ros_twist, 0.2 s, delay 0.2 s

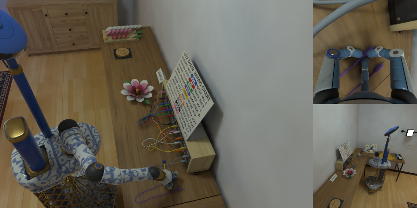R 515 -434 7, 57 -5 -82, 34 -90 29, 14, tips 0 -15 132, 13 7 133, -13 8 133. Base. Camera 27 -902 1430, 38 56 -74, 86 -51 5

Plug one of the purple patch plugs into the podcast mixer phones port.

twist: {linear: {x: -0.001, y: 0.001, z: -0.002}, angular: {x: 0.00, y: 0.00, z: 0.00}}
gripper: {position: 0.000}
thumb: {thumb_x: 0.000, thumb_y: 0.015, thumb_z: -0.001}
index: {index_x: 0.013, index_y: 0.005, index_z: 0.000}
middle: {middle_x: 0.000, middle_y: 0.000, middle_z: -0.001}
cmd_vel: {linear: {x: 0.000, y: 0.000}, angular: {z: 0.00}}
